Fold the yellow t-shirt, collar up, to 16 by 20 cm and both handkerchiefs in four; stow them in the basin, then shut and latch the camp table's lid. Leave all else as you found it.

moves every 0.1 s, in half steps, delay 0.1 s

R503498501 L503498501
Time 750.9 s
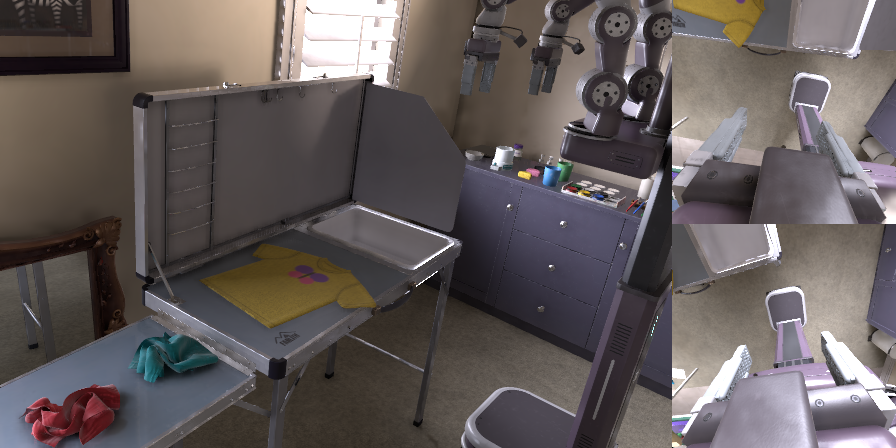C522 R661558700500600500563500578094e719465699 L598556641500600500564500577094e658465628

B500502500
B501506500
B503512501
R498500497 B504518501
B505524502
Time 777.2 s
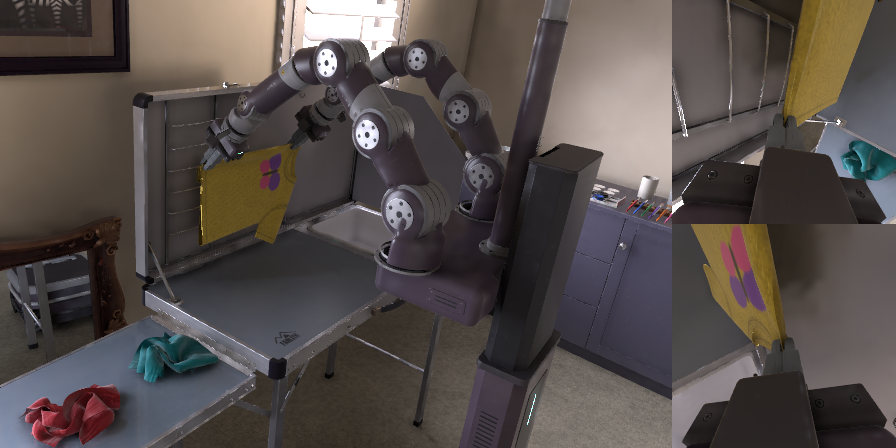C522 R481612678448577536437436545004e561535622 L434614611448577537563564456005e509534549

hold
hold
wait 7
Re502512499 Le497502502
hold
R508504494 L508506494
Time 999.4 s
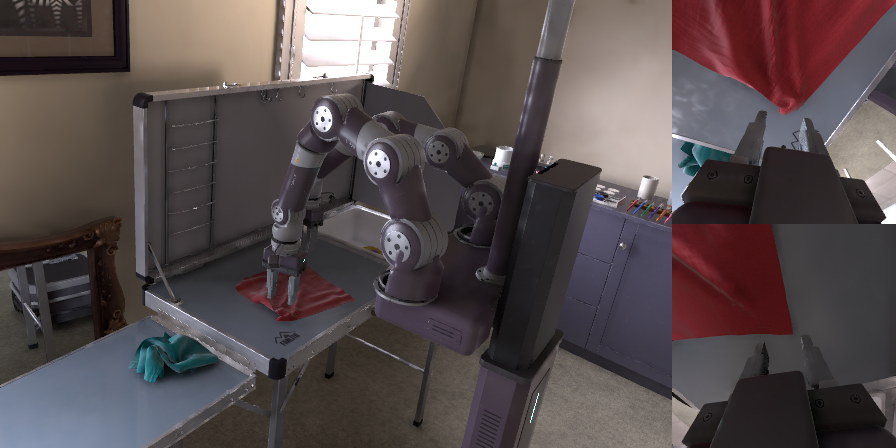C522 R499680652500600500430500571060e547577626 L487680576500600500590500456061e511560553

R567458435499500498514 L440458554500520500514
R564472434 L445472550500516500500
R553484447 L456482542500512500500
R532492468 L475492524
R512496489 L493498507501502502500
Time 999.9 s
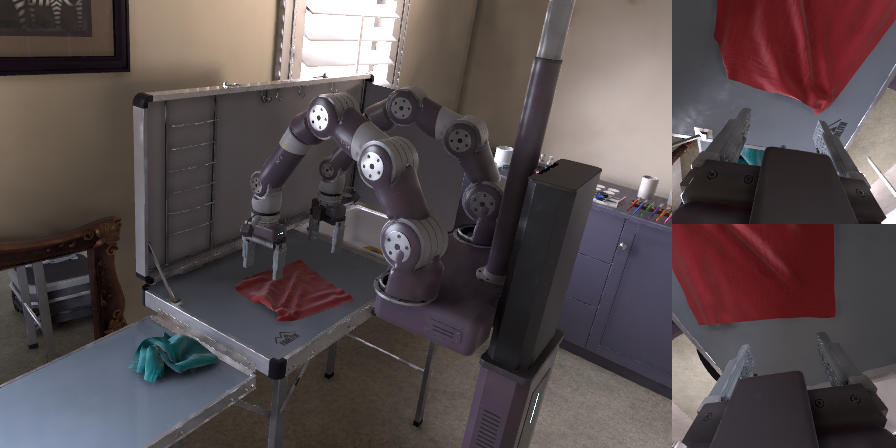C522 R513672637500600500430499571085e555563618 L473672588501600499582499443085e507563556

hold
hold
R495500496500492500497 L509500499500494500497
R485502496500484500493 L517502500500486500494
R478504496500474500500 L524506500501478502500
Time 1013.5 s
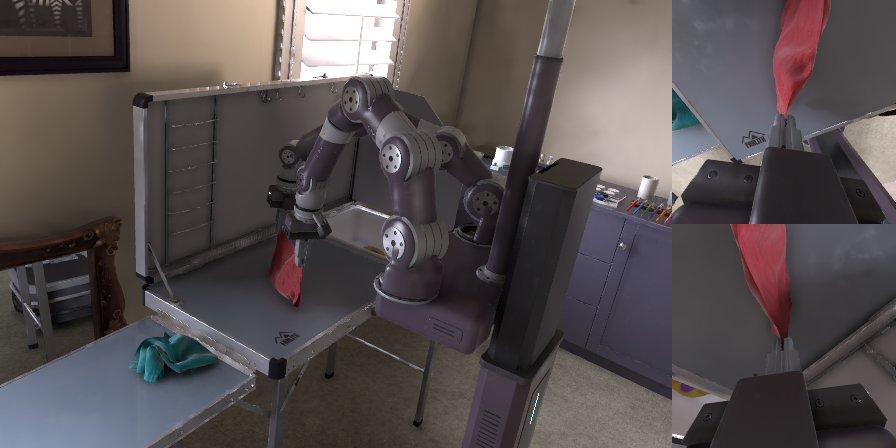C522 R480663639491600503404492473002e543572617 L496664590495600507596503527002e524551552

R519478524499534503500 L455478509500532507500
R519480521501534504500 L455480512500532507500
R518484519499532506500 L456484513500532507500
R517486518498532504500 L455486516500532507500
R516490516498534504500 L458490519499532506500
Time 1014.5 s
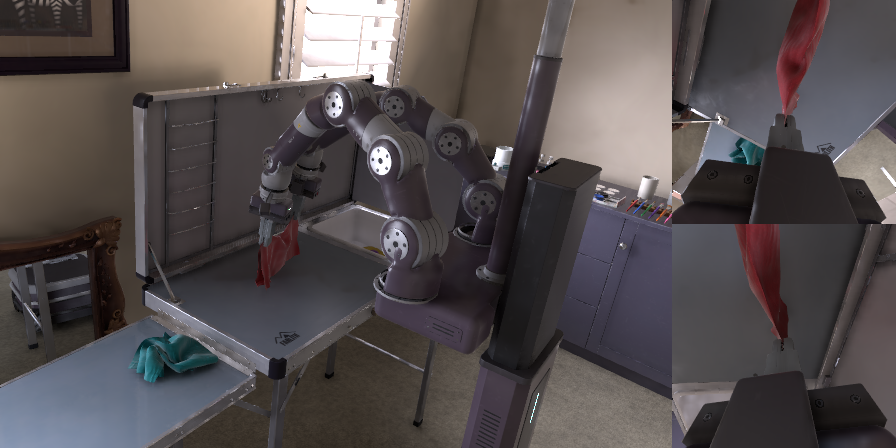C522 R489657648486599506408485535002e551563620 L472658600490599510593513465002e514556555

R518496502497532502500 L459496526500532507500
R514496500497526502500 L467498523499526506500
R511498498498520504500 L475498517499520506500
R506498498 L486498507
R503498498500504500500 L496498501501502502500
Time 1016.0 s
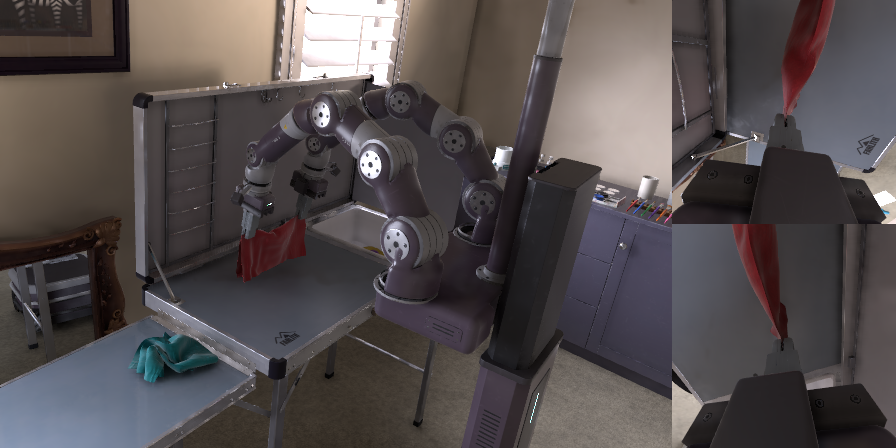C522 R492656648485599508420483557002e553561619 L462658606488598512581517444002e510561558

hold
hold
hold
hold
hold
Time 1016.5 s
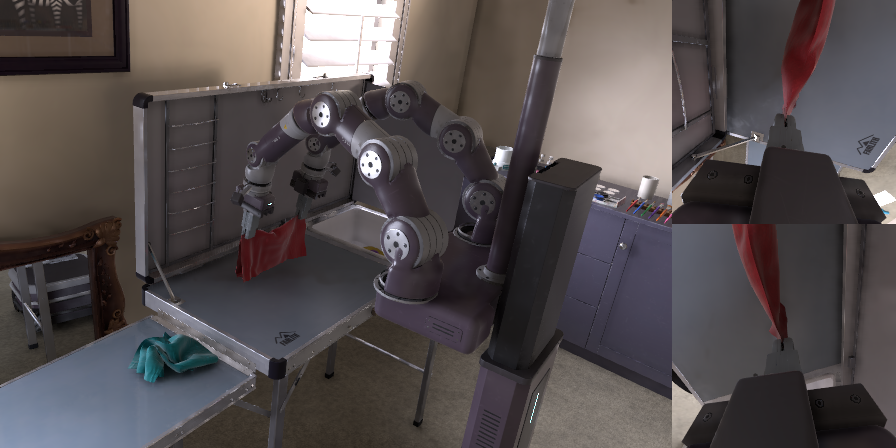C522 R492656648485599508420483557002e553561619 L462658606488599512581517444002e510561558

hold
R492508506502500503500 L492510506501500502500
R482520512502500506500 L482520512503500505500
R480532514503498508500 L480532514507500507500
R487534509505498511500 L490538510510500510500
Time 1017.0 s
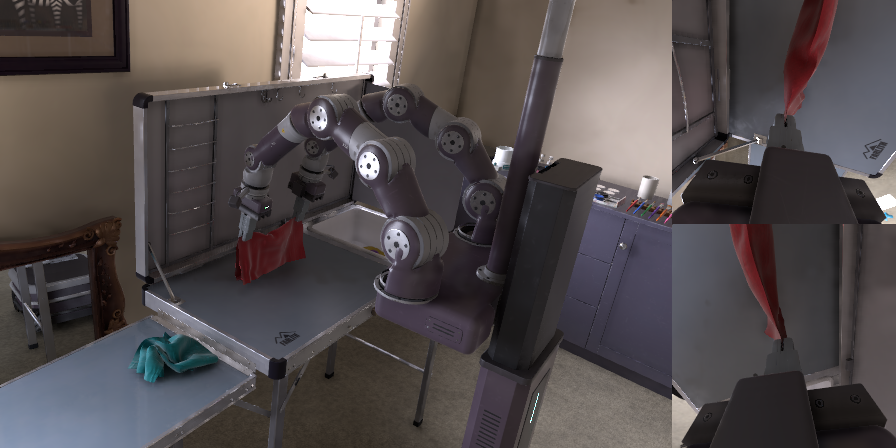C522 R489661651481598509420480557002e551564621 L459662608485598515580520444002e508565559

R508534494507500514500 L508536497511500512500
R528532481508500519500 L526534482513500513500
R538526474508500519500 L538528474515500514500
R541524472509500516500 L541524472512500514500
R540524473507500514500 L538524474511500512500
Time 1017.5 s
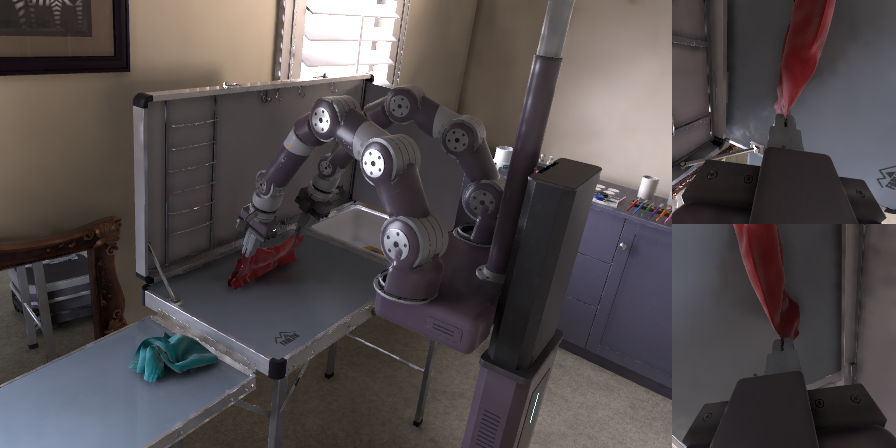C522 R495669647467593516424464554002e554563619 L465671604474593526577536447002e511563557

R540526473505500514500e523506487 L538528474511500509500e507498495
R538526474504500512500e514508493 L536528475510502508500e512508492
R537528472504500512500 L538530474510500508500
R535528473504498512500 L537530477510500510500
R536530475504498512500 L537532477508500509500
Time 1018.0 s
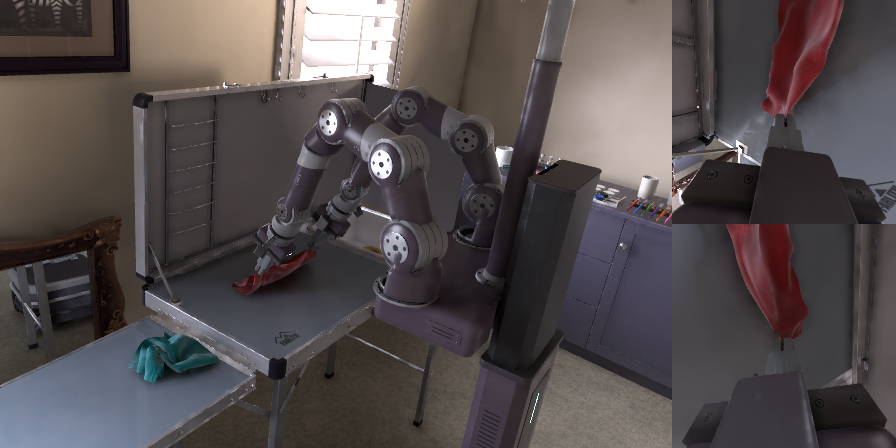C522 R505677640456588520429453552002e557564617 L475679597466587535573548451002e514565556

R536532475504500512500 L536532475509500506500
R538532474505500511500 L535532476510500508500
R538530474504500509500 L535532476510502508500
R536530475502500511500 L538532474509502506500
R538526474504500512500 L538528474509500506500
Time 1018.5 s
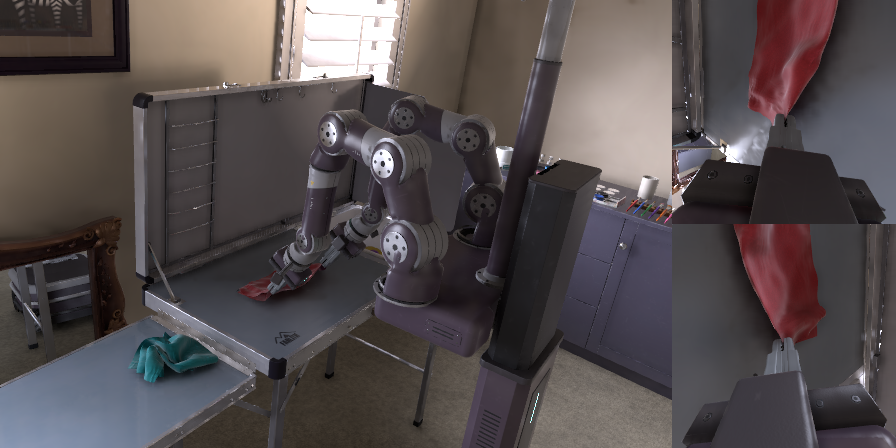C522 R514686633447582523434444551002e555571616 L484688591462582543570556455002e514572557

R540522473504500512500 L538524474509500506500
R541520472502498511500 L540522473510500508500
R540518473502498511500 L540520473510502508500
R535514476502500511500 L535514476508502504500
R525508480501500509500 L526508482507500503500
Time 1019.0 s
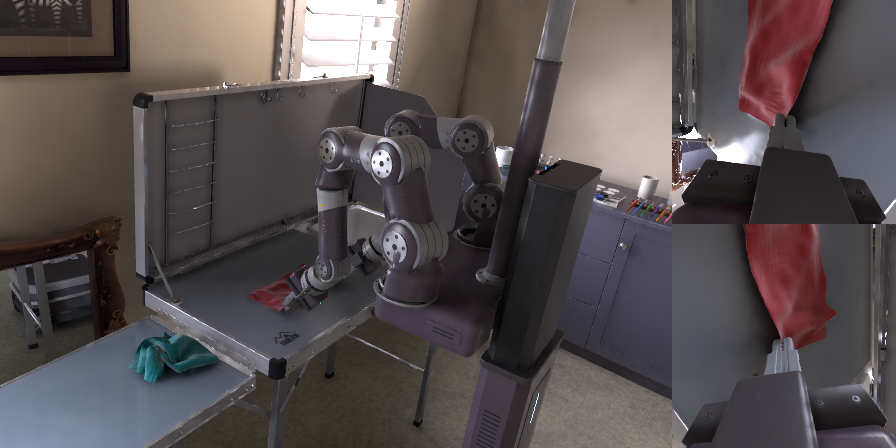C522 R524692626439576524440436549002e554580615 L494694584458576550566564460002e515581558

R515504487 L516504489
hold
hold
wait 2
R502494499500500500515 L502496499501500502515
R507488495500500500519 L507490495500500500519
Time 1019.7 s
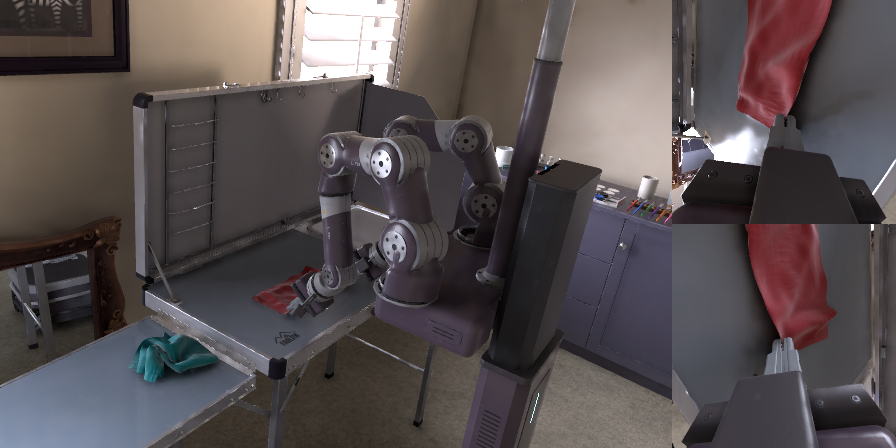C522 R526693625438574524441435548002e554582614 L496694582457574551566565461002e515583559

R523468487498500497500 L521470481495500496500
R536450482495500489506 L536454468492500491507
R528450488492500481500 L523446477485500486500
R512458499489500474507 L505452487479500480507
R500466507488500469500 L493458493475500478500
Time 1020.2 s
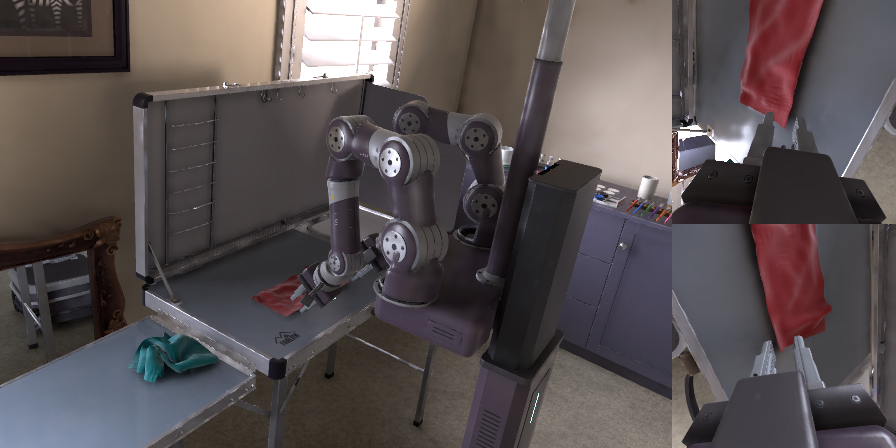C522 R532683622446581521435444551034e561566612 L501684578462581545570556456035e520566553

R495468511487500467506 L488460496475500478506
R491470511488500469500 L486462497475500478500
R489472512490500471500 L485464496476500480500
R494482509494500480500e504484499 L489476498484500487500e492474498
hold
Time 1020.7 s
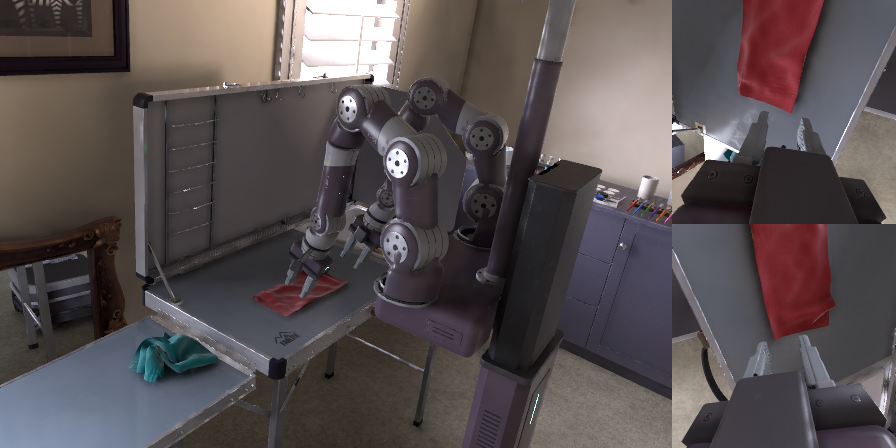C522 R530675625470595512423468556040e565554611 L497675577479594525578532447041e522553548

hold
hold
hold
L501498497
hold
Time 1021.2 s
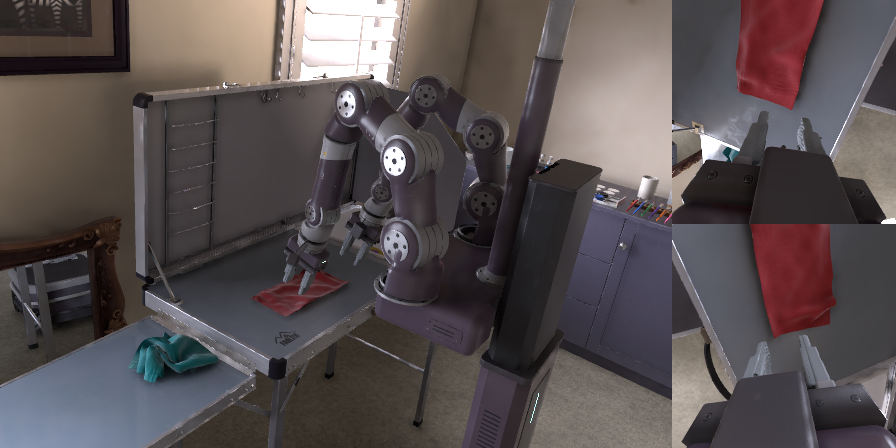C522 R530675625471595511423470556040e565554611 L497675577480595524579530446041e521553548

hold
hold
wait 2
R500496500500500500506 L500498500499500498506
R492494506495500493500 L494492502494500495500
R486488519496500483500 L480486499487500492500
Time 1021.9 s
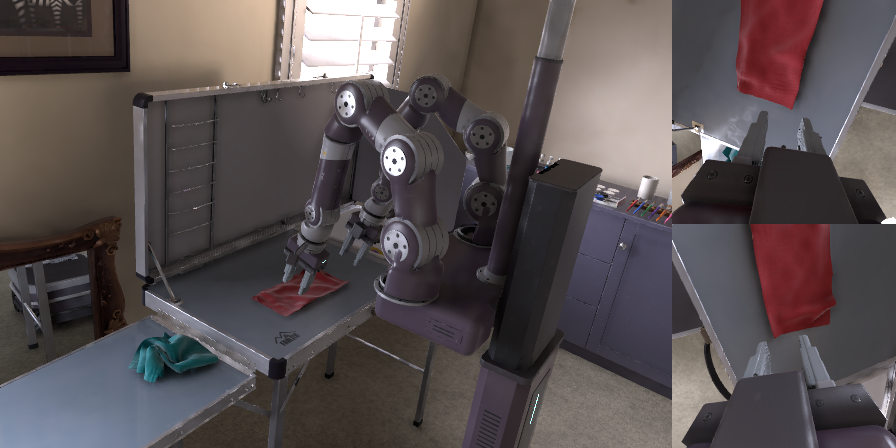C522 R530674625472595511422471556046e565554612 L496674577481595523579529446047e521552549

R484486523496500481507 L477484501485500489507
R476490514490500482500 L481484511487502485500
R473494516489500484500 L477488513489502484500
R470494520493500483500 L472490509485500486500
R469492526495500482503 L470490509485498489503
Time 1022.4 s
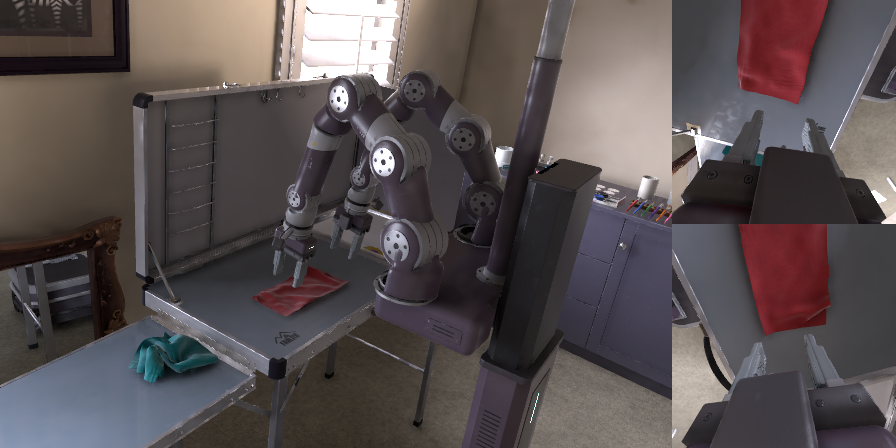C522 R523672631489599504419489557053e558554616 L490671579493599510581512442054e516552551

R466496528493500483500 L466492511486500490500
R471498522496500488500 L472496509490500492500
L486498505495500496500
R500498500500500500500
hold
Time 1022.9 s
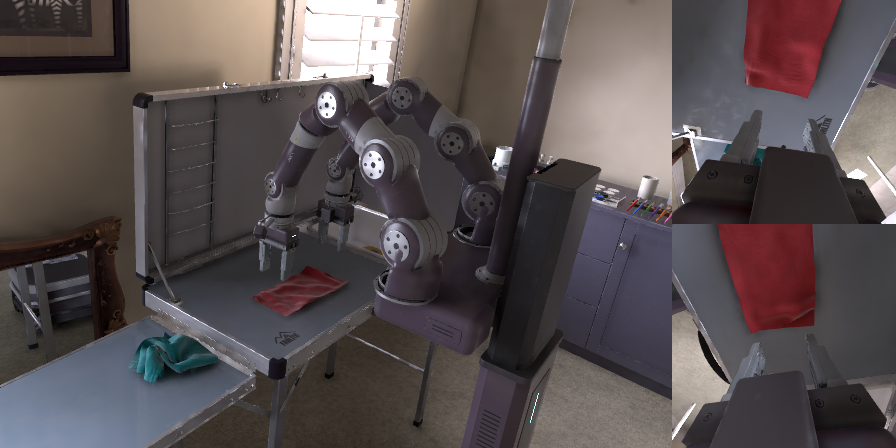C522 R517671636500600500418500557056e554558619 L483670582500600500582500442057e512555553

hold
R485504493500500500493 L499514516500500500494
R468510485500500500479 L494530531500500500482
R455522480 L492542542
R450532476501500502487 L492550549501500502488
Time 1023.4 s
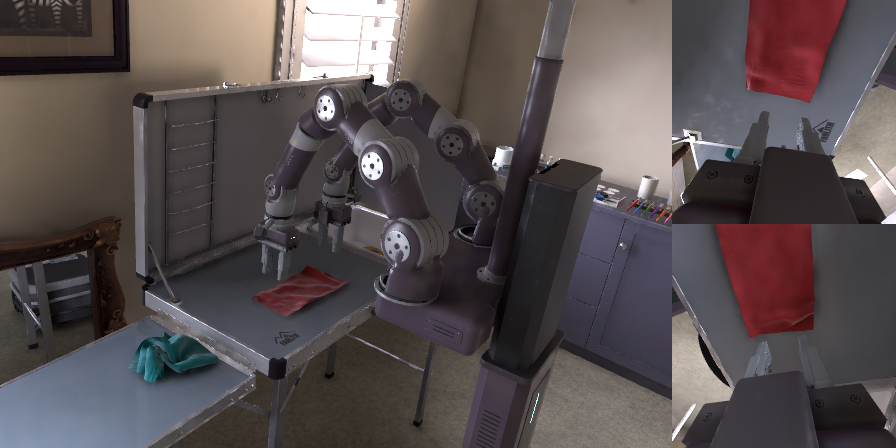C522 R512673634500600500418500558035e550562617 L482675586500600500582500442039e510561559

R454538476 L493554546
R461544478498500501497 L494554541503500501497
R466552482497500502500 L494552533506500498500
R472556488496500505500 L494550526508500497500
R482552491495500506500 L495542521508500497500
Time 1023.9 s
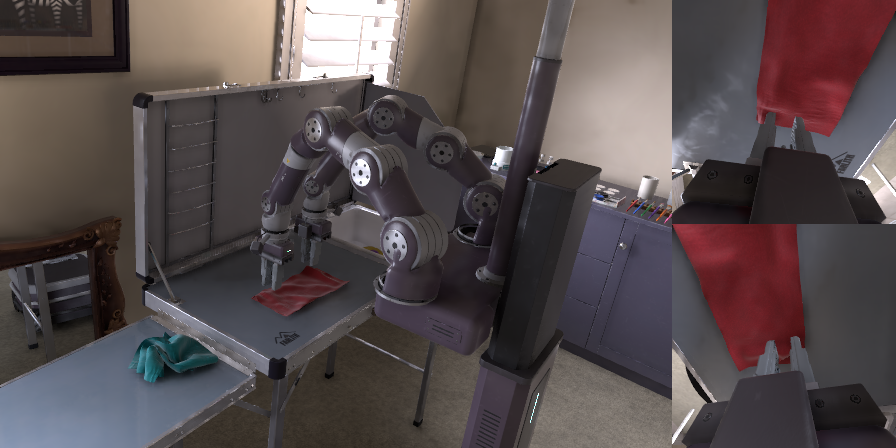C522 R500686629500600499418501558019e540575616 L480690597501600501582500442024e505575567

R490542492495500506500 L496530512506500498500
R496524498 L501514504
L501502502502500499500
L502498499
hold
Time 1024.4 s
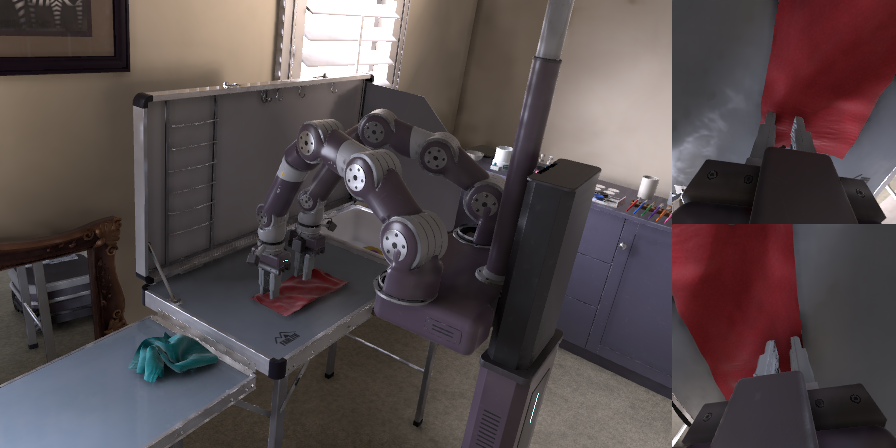C522 R498693628497600496418500558019e538580617 L480695600503600504582500442024e503579568

hold
hold
L502500499
L502502499
L503504501
L503504501
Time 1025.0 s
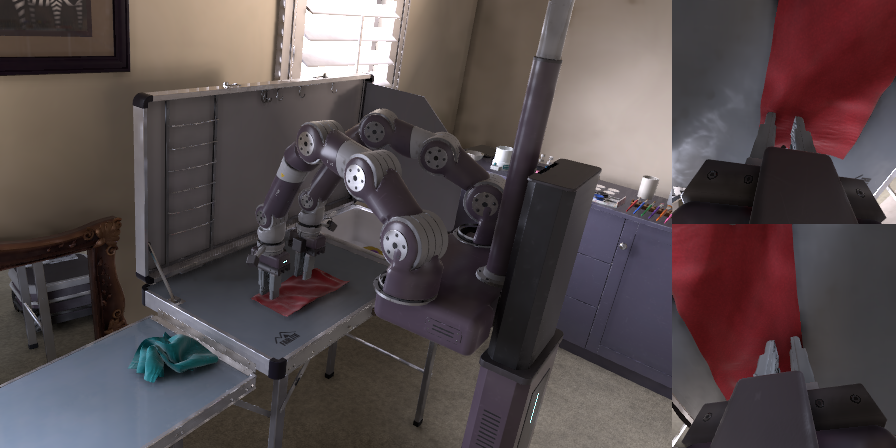C522 R498693628497600496418500558019e539580617 L480696599503600504582500442024e503580568

L500504500
L500504500
L502502499
hold
hold
L502504499
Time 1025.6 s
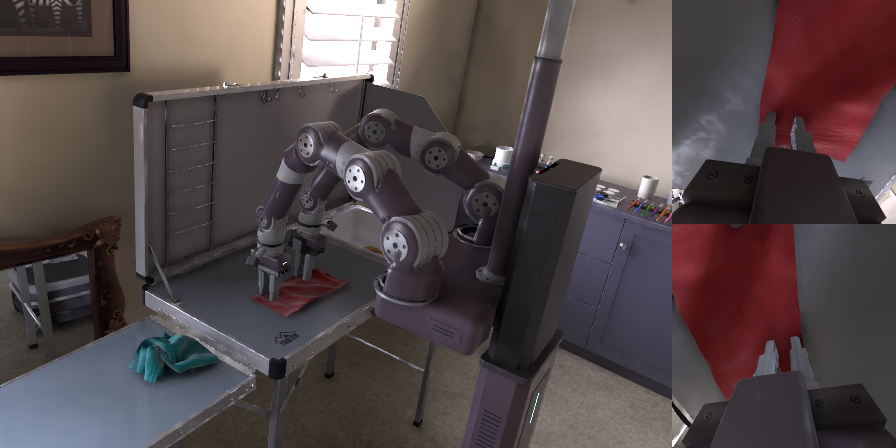C522 R498693628497600496418500558019e538580617 L480697600503600504582500442023e503581568

hold
R501500497
R501502497
R501502502
R507502510
R514502517
R516500520
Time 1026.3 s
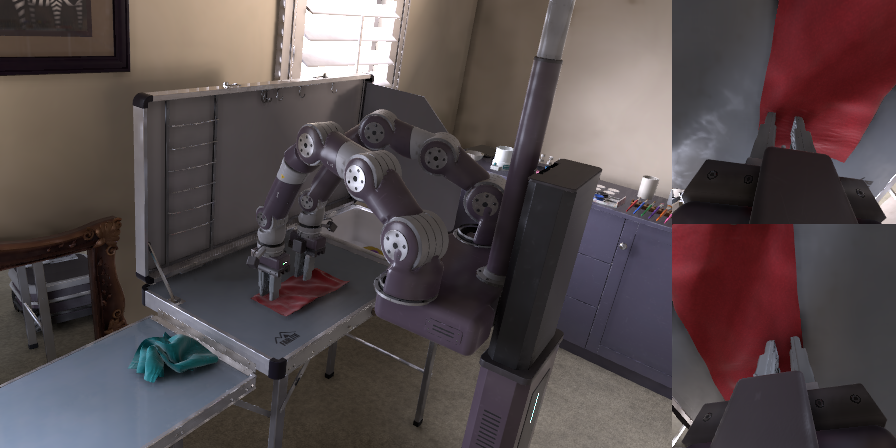C522 R499694629497600496418500558019e539581619 L479697600503600504582500442023e503581568

R516500520
R516502520
R518502522
R515502521
R515502521
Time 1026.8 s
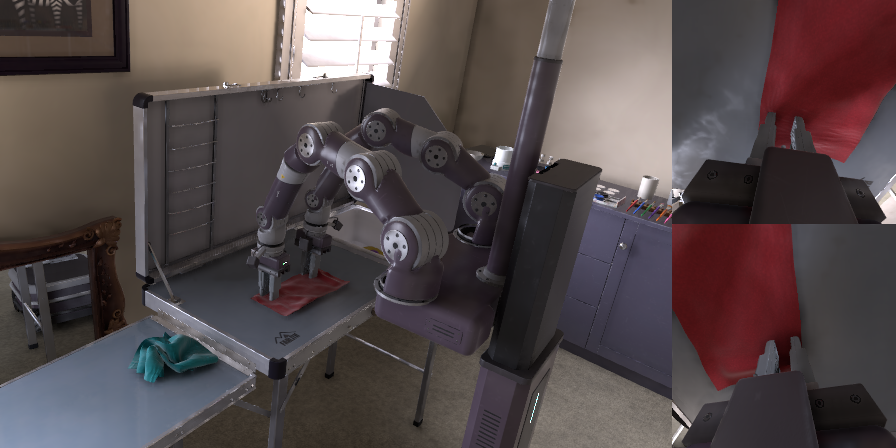C522 R503695635497600496418500558019e541580623 L480697600503600504582500442023e503581568

R516502520
R518502522
R518502522
R518502522
R519502524
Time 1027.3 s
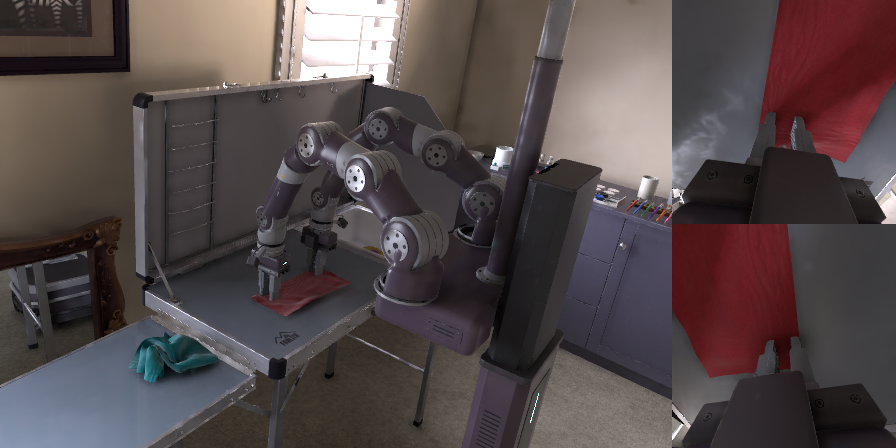C522 R507695641496600496418499557019e543580627 L480697600503600505582500442023e503581568

R518502522
R512502514
hold
hold
hold
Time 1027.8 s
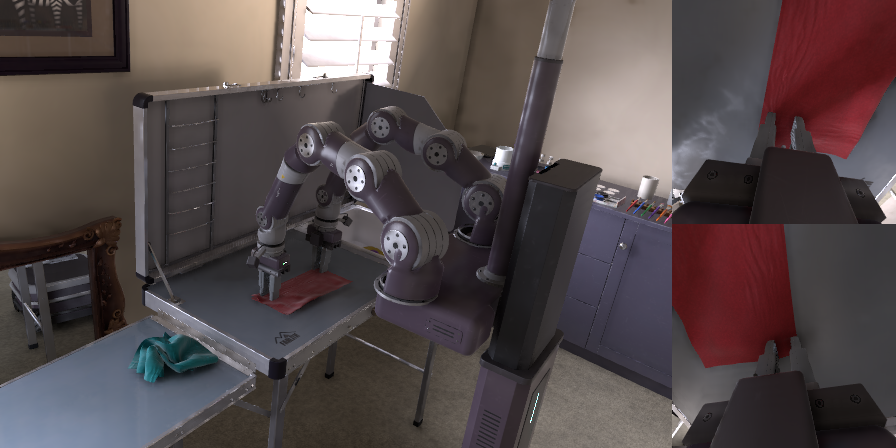C522 R509695645497600496418500558019e544580629 L480697600503600505582500442023e503581568

R502482499503498498500 L501482494498498501500
R502464499505496497503 L499458491495498503500
R502452496507490495500 L498442487493498505500
R503454493507482495503 L499444481494498502505
R500462490503474498500 L498454472496496501500
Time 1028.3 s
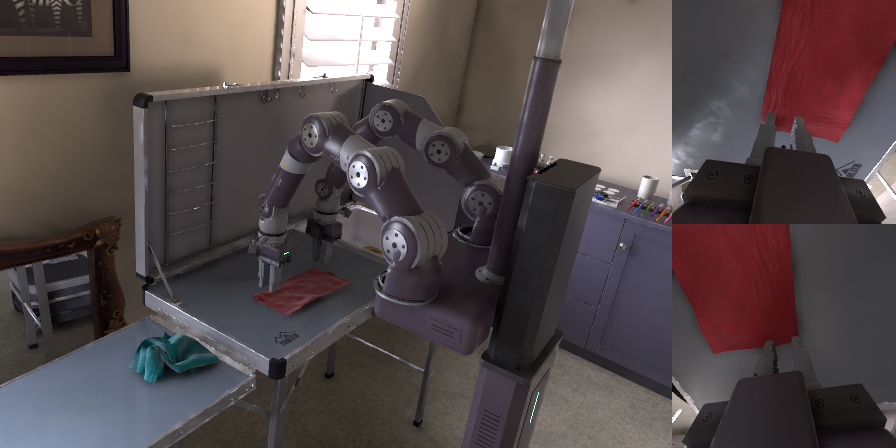C522 R510686644500600500414500551025e546573626 L479687597500600501582500443028e506572566

R497470485502470499500 L496466462497492499503
R496476481499468498500 L495474455500492500500
R496480476499466498505 L495476450500492500503
R495482472500466500500 L497478446497492499500
R494484470500468500503 L498482443497492499503
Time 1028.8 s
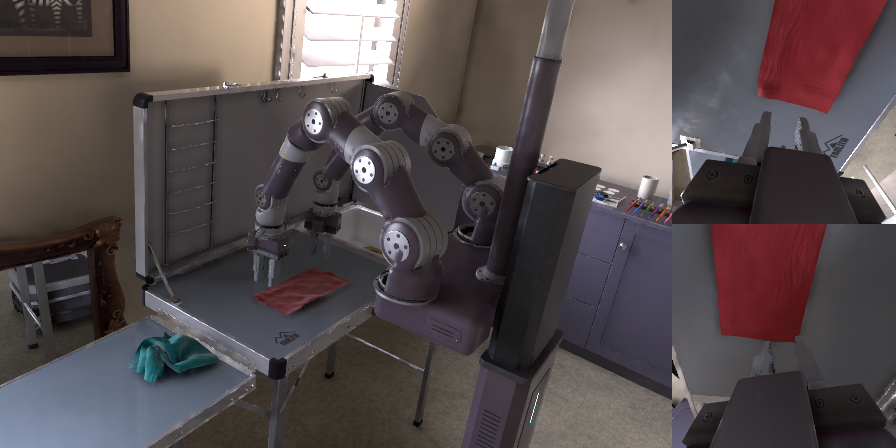C522 R508680639500600500403500523030e547568621 L477679585500600500586500450034e506564558

R493486468500468500500 L499484442500492500500
R492488467500468500503 L499486445500492500503
R493490468498468501500 L500486451500492500500
R494492470498468501500 L502488460498494501503
R495496472500466500500 L503488469497494499500
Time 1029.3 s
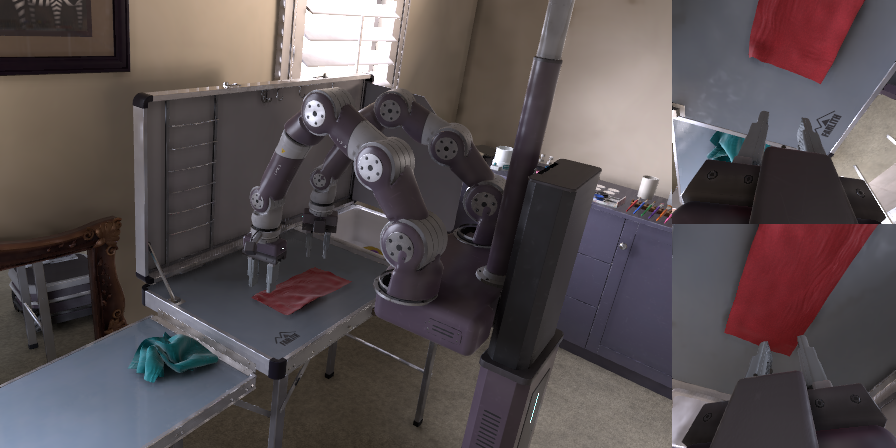C522 R506677630500600500400500492036e546566616 L476676572500600501590500456043e506558549

R495498475500466500503 L502488474499494498500
R494498477500468500500 L504488481500494500500
R493498476500468500500 L505488482498496501505
R496498476498468501500 L504488485498496501500
R496498476498468501503 L505488487500496500500
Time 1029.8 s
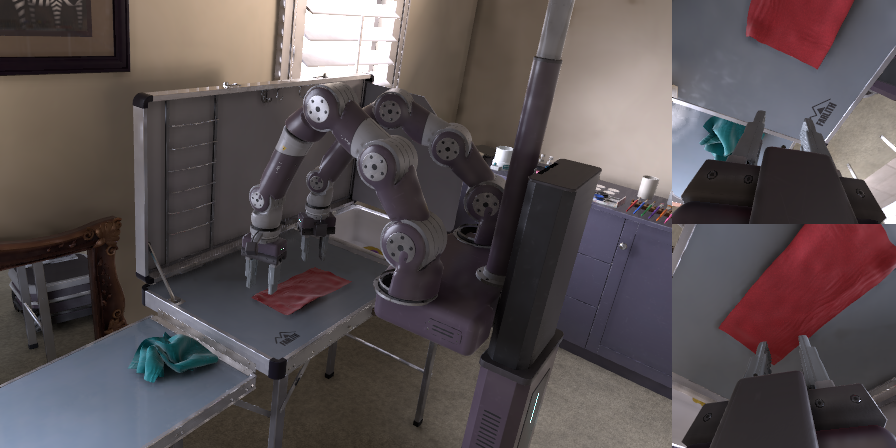C522 R504677624500600500408500462039e545566612 L477673566500600500592500460048e507555546

R494498477500468500500 L505490487
R495500479500466500500 L504490488500496500505
R495500479500466500500 L502490489
R494498477500468500500 L503492491500496500500
R494498477498468501500 L504494492500496500500
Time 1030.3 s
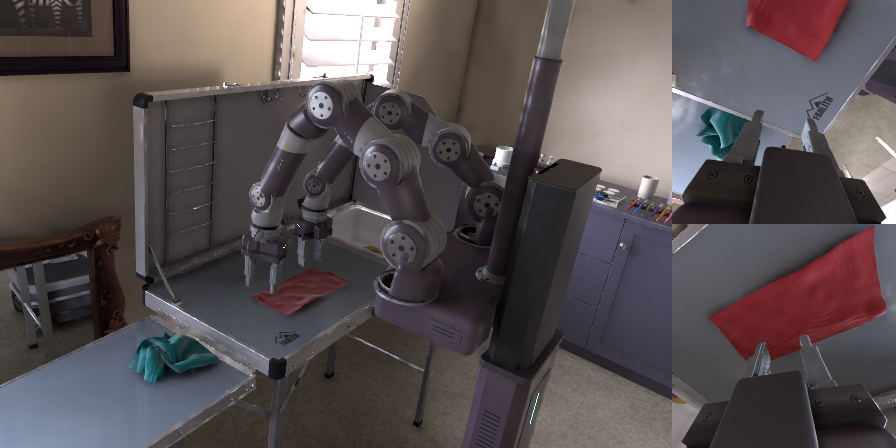C522 R502677618500600501424501435042e544566608 L477671563500600500593500463053e508553543

R495498479498468501503 L504494495500496500503
R496498483500474500500 L503494498
R496498488500482500500 L503496498500498500500
R500500493500490500500
L503498501
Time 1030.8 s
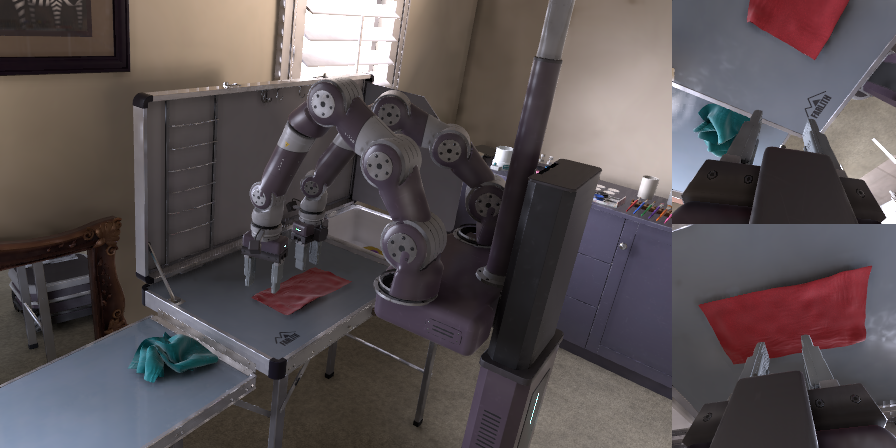C522 R501677614500600501439501421045e543566606 L477670562500600501594500466056e508553542

R503498501
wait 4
R501498502
hold
hold
hold
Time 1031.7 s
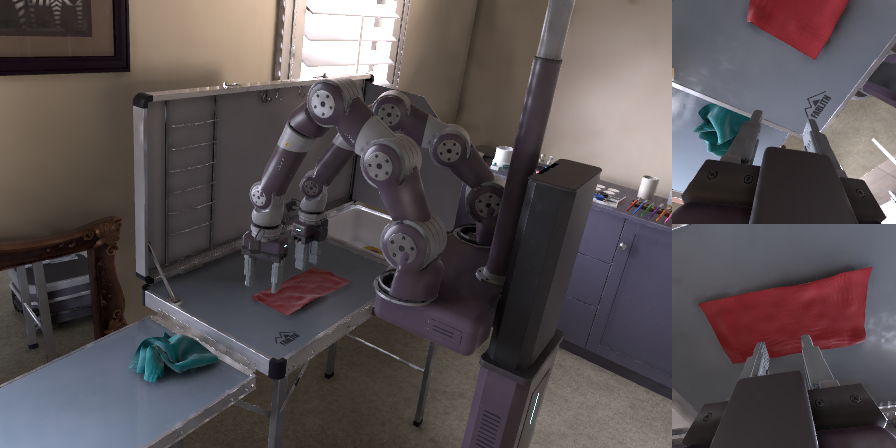C522 R501677614500600501439501421045e543566606 L477670562500600501594500466056e508553542

R502516499
R499534496498498501500
R498552494
R499562491500498500500
R499556491500498500500
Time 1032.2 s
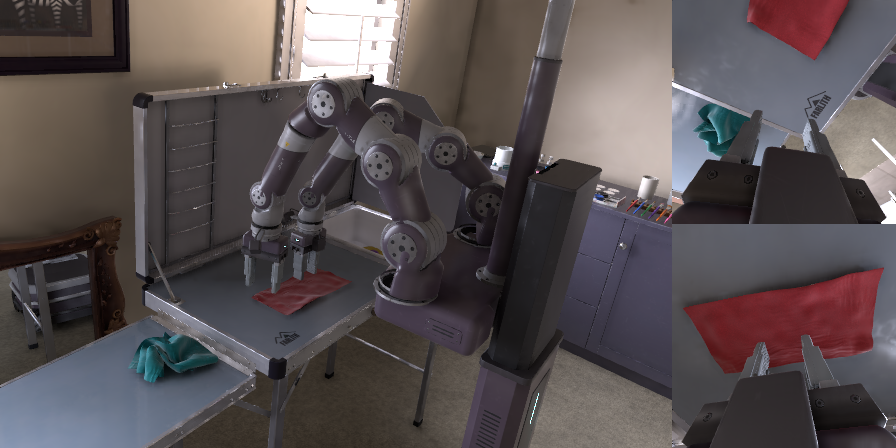C522 R500688613501600500440500420045e539574606 L477670562500600501594500466056e508553542

R501542494
R501520497499498503500
hold
hold
hold
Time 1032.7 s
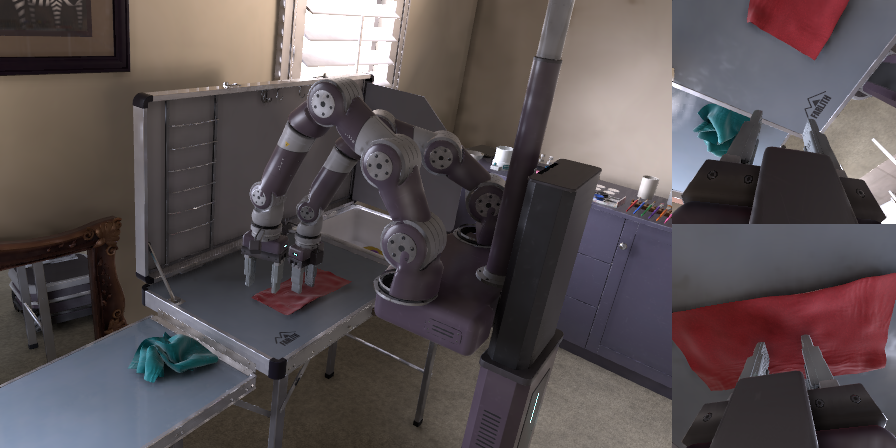C522 R499694612500600500441500419045e537579606 L478670562500600501594500466056e508552542

hold
R503502501
R503504501
R503506501
R502504499
R502504499
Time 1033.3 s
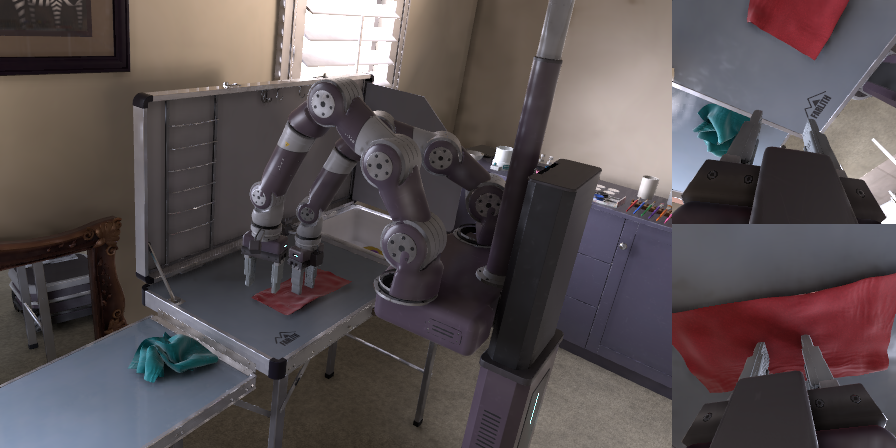C522 R499695612500600500441500419045e536580606 L477670562500600501594500466056e508553542

R503506501
R503506501
hold
hold
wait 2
R503506501500500500490
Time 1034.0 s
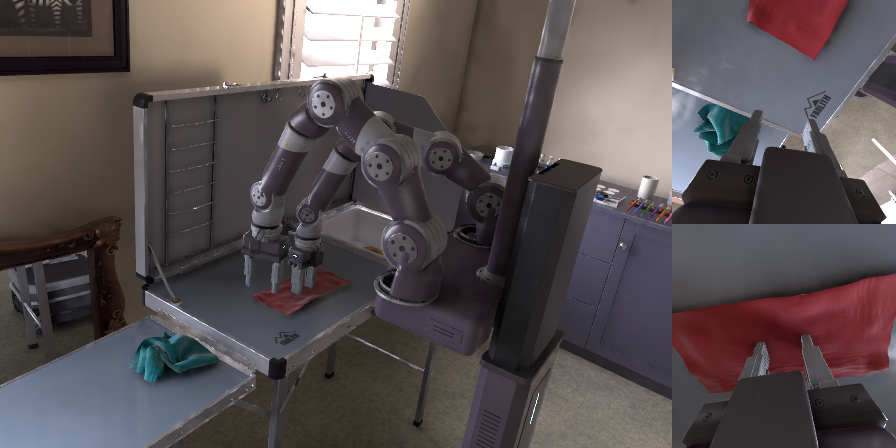C522 R499695612500600500441500419045e536580606 L478670562500600501594500466056e508553542

hold
R503504501500500500497
hold
hold
R504506499
R504506499500500500490
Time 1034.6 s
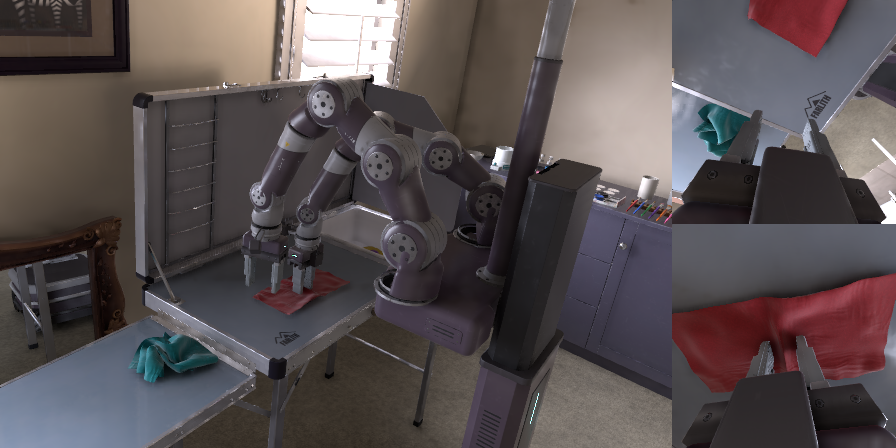C522 R499695612500600500441500419033e536580606 L478670562500600501594500466056e508553542

hold
R503504501499500498497
hold
R504506499500500500490
hold
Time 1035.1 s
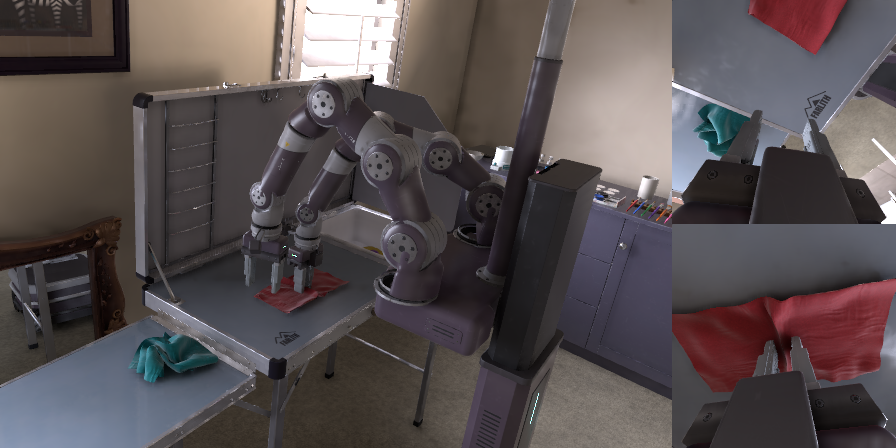C522 R499695612500600500441500419012e536580606 L478670562500600501594500466056e508553542

hold
R504504499
R504506499500500500494
R504506499500500500494
hold
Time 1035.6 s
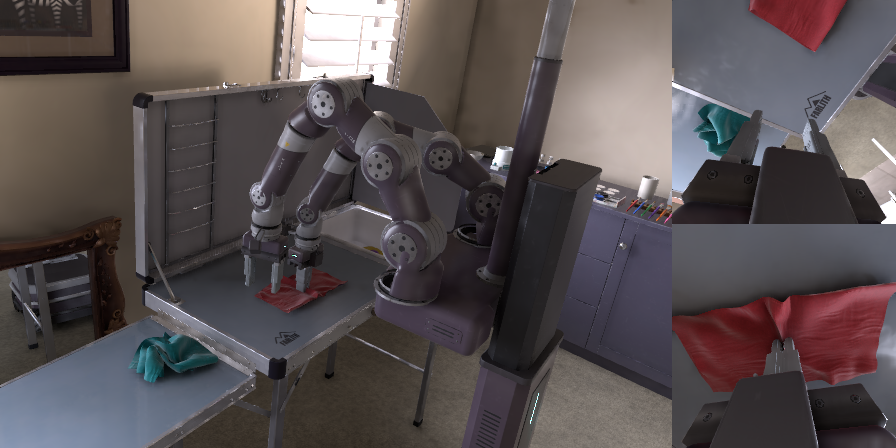C522 R499695612499600500441500419002e536580606 L478670562500600501594500466056e508553542

R503504498
hold
hold
R504506499
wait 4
R504504499
hold
R502506499500500500495
hold
R504504499
